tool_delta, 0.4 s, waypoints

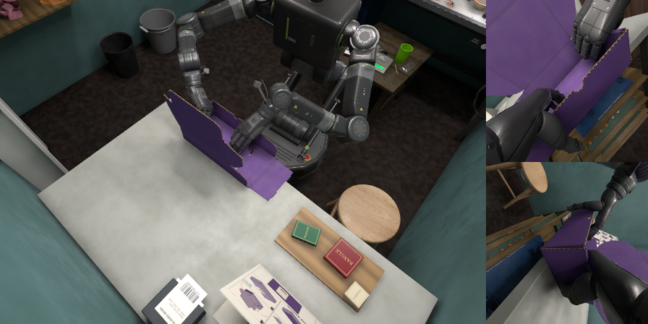R -152 921 699, -38 78 -50, 81 1 -59, 5, tips 14 37 123, 21 58 124, 4 58 124, -12 59 121, -28 58 109. L 30 936 637, -8 99 -6, 83 10 54, 91, tips 15 0 126, 20 -102 125, 2 -109 123, -13 -96 122, -28 -96 107. Base. Camera 1804, 2 86 51, 100 -2 0

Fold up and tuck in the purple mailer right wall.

R508503514505499494495t502509497i500496499m500501500r500500500l501499500 L501505515494501501494t500508499i501501501m503512503r500494500l499495497 B500500500
